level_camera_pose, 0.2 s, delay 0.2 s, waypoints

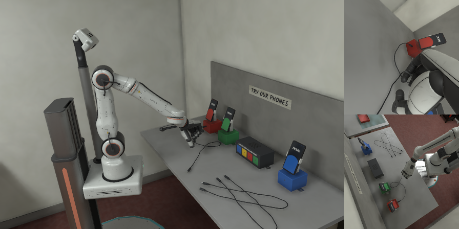R 75 824 1501, 34 94 -2, 22 -6 97, 11, tips 25 44 155, 25 90 157, 9 62 105, -14 57 94, -30 56 84. Base. Camera 1697, -3 38 92, 100 7 0
R519706625534594498522494597011t500500500i500500500m500500500r500500500l500500500 B500500500

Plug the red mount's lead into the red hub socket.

R515711609522597498483506598011t499500500i500501500m500500499r500500499l501500499
